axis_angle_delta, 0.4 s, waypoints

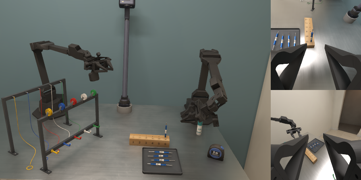R 318 -59 365, 69 70 -18, 70 -71 -3, 33. L 385 312 151, -22 -73 -65, -98 19 11, 40. Camera 1416 85 671, -94 -1 -34, -2 100 3

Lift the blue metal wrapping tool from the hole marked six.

right position: -0.1 10.3 -9.3; rotation: -0.86 0.49 -0.14 17.4
left position: 1.7 -2.9 -3.0; rotation: -0.29 -0.06 -0.96 14.0; gripper: 4.0
